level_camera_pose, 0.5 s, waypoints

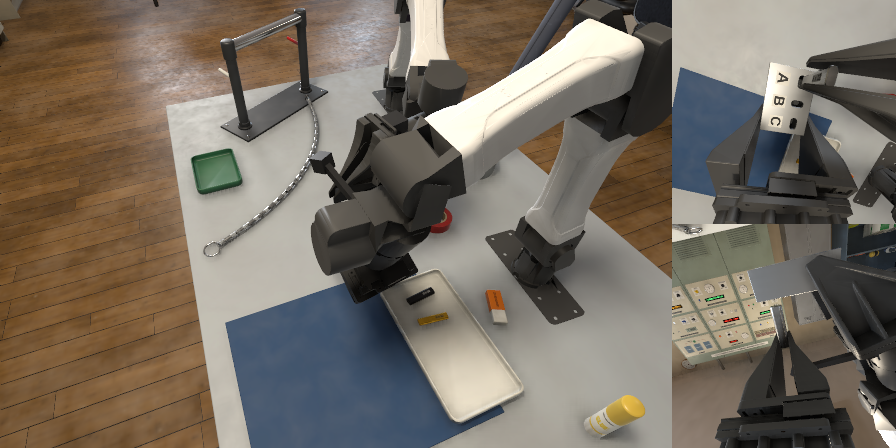R 0 388 413, -86 9 -49, 50 0 -87, 11. L 10 448 371, -21 91 34, 86 1 50, 50. Camera 568, -1 74 67, 100 1 0
R500597353414509451550500413011 L502612343479591534586501550050

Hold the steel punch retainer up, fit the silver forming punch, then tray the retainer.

R500598353413509452549500413009 L502612343479591534586501550040
